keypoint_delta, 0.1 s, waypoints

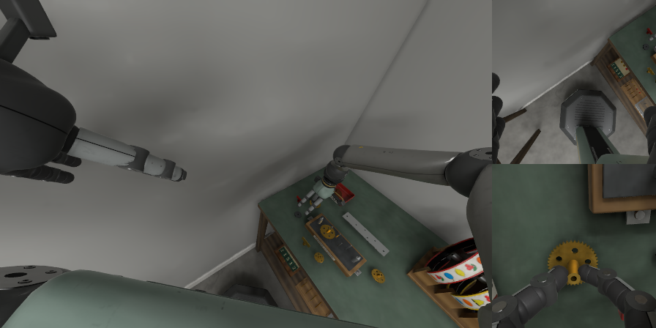R 343 705 400, 0 100 0, -86 0 -51, 7, tips 0 -14 145, 23 97 133, 0 11 147, -23 97 133. L -163 156 138, 6 91 42, 99 0 -15, 126, tips 0 76 145, 23 -74 147, 0 -74 147, -23 -74 147. Base. Camera 749, 0 74 67, 100 0 0

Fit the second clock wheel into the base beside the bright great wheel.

R505468475493501496505501503t500506498i500492506m500490496r500492506 L499499501501501497501502497 B500500500
